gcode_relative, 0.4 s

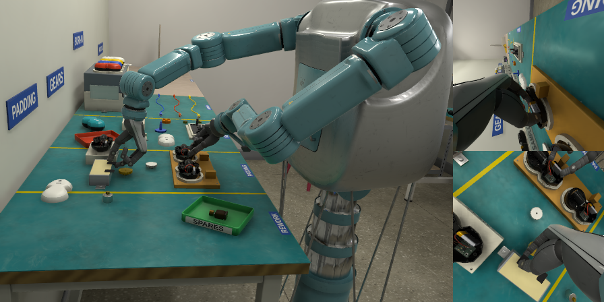R 607 -143 37, 68 -1 -73, -73 0 -68, 2, tips 15 35 125, 16 59 126, 6 43 74. L 387 -229 45, 71 -8 -70, 8 100 -2, 17, tips 15 -25 125, 15 -71 126, 6 -44 74. Base. Camera 528 940 431, -20 -93 -31, -98 18 9

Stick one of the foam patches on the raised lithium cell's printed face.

T1 G91 G1 X-2.5 Y-0.2 Z1.0 A0.0 B0.0 C0.0 S0.0
T1 M100 (thumb) -0.8 5.9 0.1
T1 M100 (index) 1.2 -5.2 0.2
T2 G91 G1 X0.0 Y0.0 Z0.0 A0.0 B0.0 C0.0 S0.3
T2 M100 (thumb) 0.6 -9.2 -3.2
T2 M100 (index) 0.6 8.8 -2.7
T2 M100 (middle) 0.1 0.0 -3.2
